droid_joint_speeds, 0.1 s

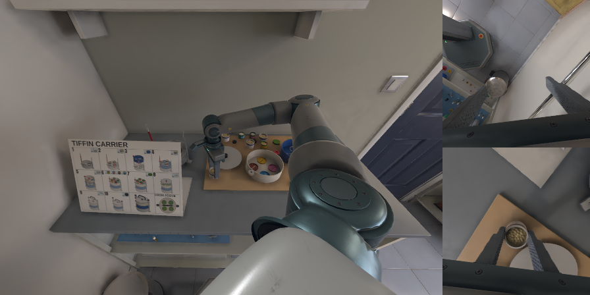R joints 78 68 -90 125 -100 83 -14, 465 -359 900, 0 0 -100, 95 -32 0, 49. L joints 61 127 -39 129 120 -99 12, 199 554 1193, 0 0 -100, 0 100 0, 128. Torso joints 729. Base. Head -45 41. Camera 112 -59 1462, 53 -53 -66, -70 -71 0

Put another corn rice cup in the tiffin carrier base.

[0.10, 0.02, 0.06, 0.02, 0.12, 0.11, -0.02, 0.64, 0.00, 0.00, -0.01, 0.00, 0.00, 0.00, 0.00, 0.00, 0.001, 0.000, 0.000, 0.00, 0.00, 0.00]
